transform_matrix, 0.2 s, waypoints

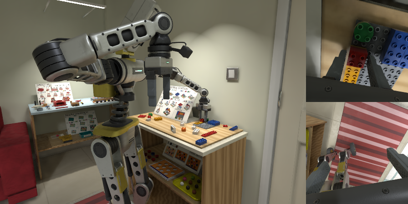R 350 -330 351, 0 0 -100, 0 -100 0, 110. L 371 568 46, -1 -1 -100, 85 -53 -1, 40. Base. Camera 538 -840 442, -38 91 -18, 92 38 -2
right matrix: 1.000 0.000 0.000 0.350 0.000 -1.000 0.000 -0.330 0.000 0.000 -1.000 0.351; gripper: 0.110
left matrix: 0.529 0.849 -0.011 0.371 0.849 -0.529 -0.007 0.568 -0.011 -0.006 -1.000 0.046; gripper: 0.040
base: 0.000 0.000 0.000

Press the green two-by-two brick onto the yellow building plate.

left matrix: 0.539 0.842 -0.010 0.366 0.842 -0.540 -0.007 0.562 -0.011 -0.005 -1.000 0.070
